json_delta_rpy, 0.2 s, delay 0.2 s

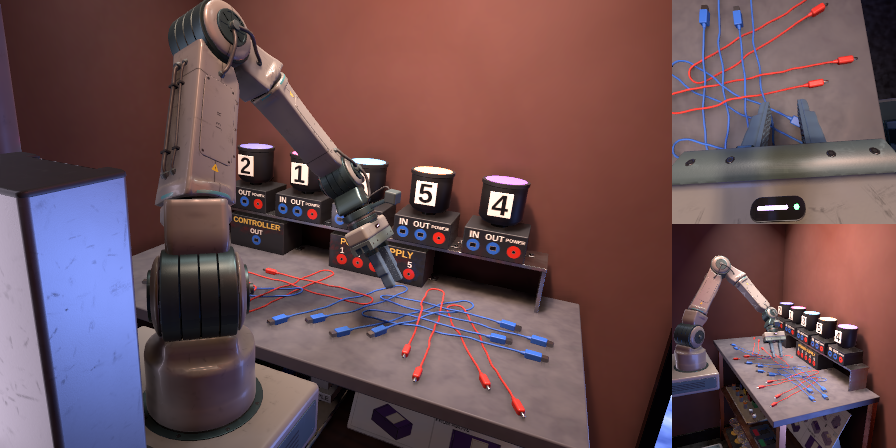R 464 -141 118, -3 -57 -82, -100 5 1, 30. Base. Camera -385 -375 502, 88 37 -30, 41 -91 6

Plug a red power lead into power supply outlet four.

{"arm": {"position": {"x": -5.3, "y": -6.1, "z": -5.9}, "rotation": {"roll": -0.1, "pitch": 0.0, "yaw": -13.0}}}
